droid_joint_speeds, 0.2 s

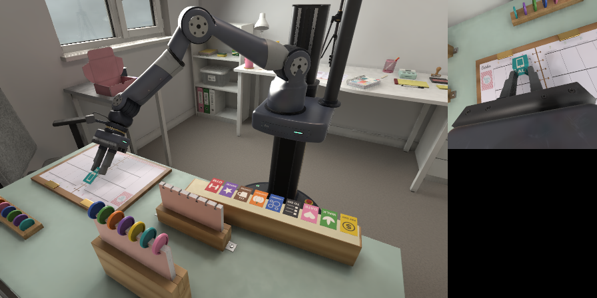R joints 46 73 54 63 35 86, 624 -425 843, 71 0 -71, 0 -100 -1, 26. Torso joints 541. Base. Camera 969 208 1293, -75 -40 -53, -47 88 -1

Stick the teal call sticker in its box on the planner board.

[0.00, 0.06, -0.02, 0.05, -0.04, -0.03, 0.77, 0.000, 0.000, 0.000, 0.00]
